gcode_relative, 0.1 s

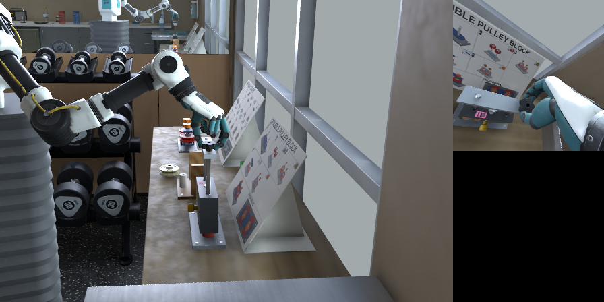R 510 -541 272, 1 0 -100, 85 -53 0, 25, tips 15 27 124, 24 67 125, 6 67 125, -10 41 59, -22 40 53. Base. Camera 59 -1771 661, 36 88 -30, 93 -37 2

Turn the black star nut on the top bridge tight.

G91 G1 X0.0 Y0.1 Z-0.5 A0.1 B0.0 C-11.8 S10.3
M100 (little) -0.2 0.4 -1.0
